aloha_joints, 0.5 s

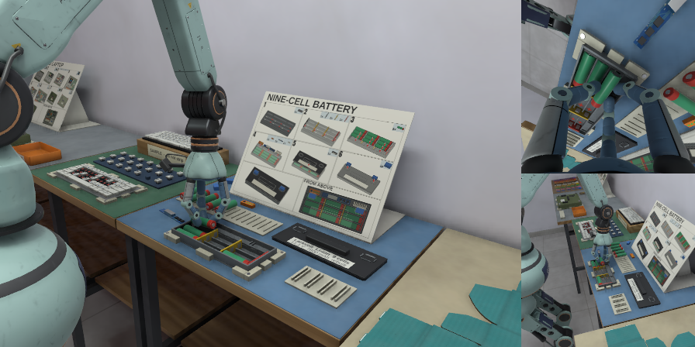R joints -2 32 122 -16 27 14, 354 -16 38, -14 -13 -98, 99 4 -14, 20, tips 0 -21 147, 13 10 146, -13 9 146. Torso joints 274. Base. Camera -168 -658 442, 69 63 -34, 68 -73 2
[-0.037, 0.562, 2.124, -0.281, 0.475, 0.252, 0.14, 0.000, -0.021, 0.147, 0.013, 0.010, 0.146, -0.013, 0.009, 0.146, 0.274, 0.000, 0.000, 0.000]

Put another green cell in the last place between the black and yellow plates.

[0.035, 0.576, 2.115, -0.023, 0.456, -0.065, 0.03, 0.000, -0.015, 0.145, 0.011, 0.006, 0.144, -0.010, 0.006, 0.145, 0.274, 0.000, 0.000, 0.000]
